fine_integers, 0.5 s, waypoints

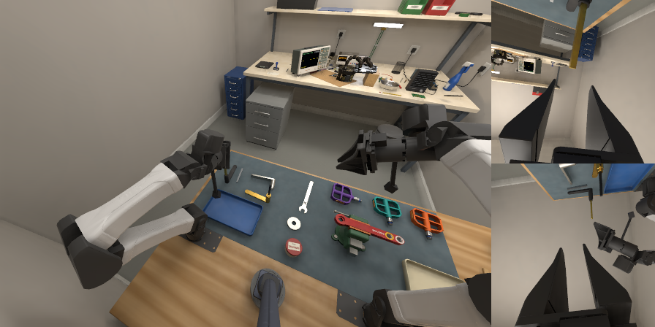R 355 -97 260, 9 86 -51, -99 4 -12, 26. L 294 302 168, 85 22 -48, -26 97 0, 45. Camera -87 32 643, 62 27 -73, 40 -92 0
35536,-9737,26018,-15840,15381,7735,2616,29410,30240,16779,-2691,20615,1578,4459

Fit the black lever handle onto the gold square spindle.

35533,-9731,26003,-15841,15403,7740,2616,29362,30254,18568,-2701,20569,1556,4459
